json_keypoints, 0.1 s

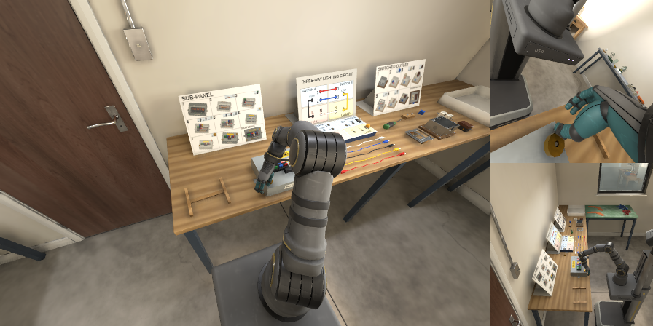R 389 -77 80, 0 -1 -100, -50 87 0, 31, tips 19 19 104, 20 62 106, 6 62 105. Base. Camera 14 133 681, 64 -22 -74, -32 -95 0
{"arm": {"points": [388.9, -76.5, 199.5, 401.3, -99.2, 79.6, 375.8, -55.2, 79.4], "thumb": [18.5, 18.9, 103.9], "index": [20.3, 62.4, 105.8], "middle": [5.8, 62.4, 105.1]}, "base": [0.0, 0.0, 0.000]}

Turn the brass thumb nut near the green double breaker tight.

{"arm": {"points": [404.9, -77.7, 198.9, 417.6, -100.6, 79.0, 391.6, -56.0, 78.8], "thumb": [10.4, 18.3, 103.9], "index": [20.3, 62.5, 105.8], "middle": [5.9, 62.3, 105.1]}, "base": [0.1, 0.1, 0.000]}
